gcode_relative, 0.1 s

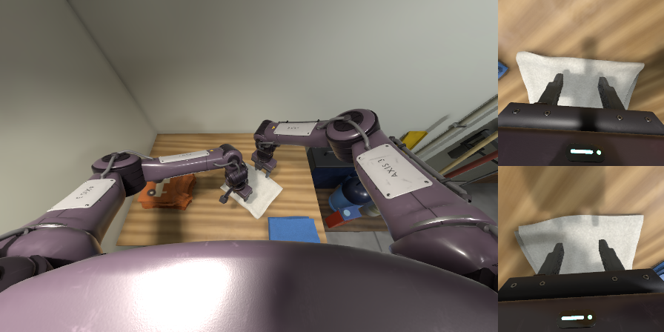R 539 -65 516, -3 2 -100, -65 -76 0, 56. L 416 40 515, 3 -2 -100, 64 76 0, 56. Base. Head 0 58. Camera 127 0 1236, 53 0 -85, 0 -100 0

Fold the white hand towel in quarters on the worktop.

T1 G91 G1 X0.1 Y0.3 Z-7.3
T2 G91 G1 X0.2 Y0.0 Z-7.3 A0.0 B0.1 C0.3 S55.8
